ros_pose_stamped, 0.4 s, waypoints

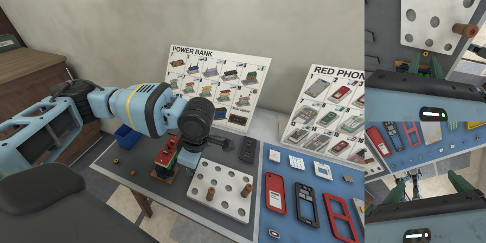R 371 -313 229, 0 0 -100, 0 -100 0, 110. L 429 127 45, 0 1 -100, -100 -7 0, 26. Base. Head 28 43. Camera 203 39 467, 64 34 -68, 47 -88 0
right_pose: {position: {x: 0.3712, y: -0.3128, z: 0.2285}, orientation: {x: -1.000, y: 0.001, z: 0.001, w: 0.000}}
right_gripper: {position: 0.1100}
left_pose: {position: {x: 0.4294, y: 0.1266, z: 0.0449}, orientation: {x: -0.731, y: 0.682, z: 0.006, w: 0.004}}
left_gripper: {position: 0.0260}
base: {forward: 0.0000, left: 0.0000, turn_left: 0.000}
head: {pan: 0.490, tilt: 0.752}

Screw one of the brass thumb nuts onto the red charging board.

left_pose: {position: {x: 0.4273, y: 0.1263, z: 0.0163}, orientation: {x: -0.732, y: 0.681, z: 0.004, w: 0.004}}
base: {forward: 0.0000, left: -0.0001, turn_left: 0.000}
